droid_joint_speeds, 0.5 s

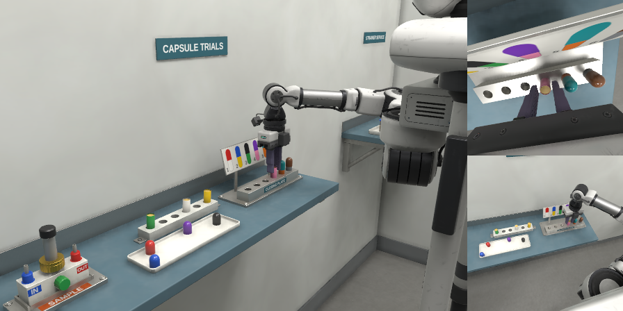R joints 71 98 -81 114 -78 95 -136, 665 -98 68, -2 0 -100, 1 -100 0, 27. Torso joints 619. Base. Camera -37 940 484, 61 -74 -29, -77 -64 0

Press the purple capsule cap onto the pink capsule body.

[-0.17, 0.15, 0.16, 0.02, 0.22, 0.07, 0.24, 0.70, -0.002, 0.000, 0.000, 0.000]
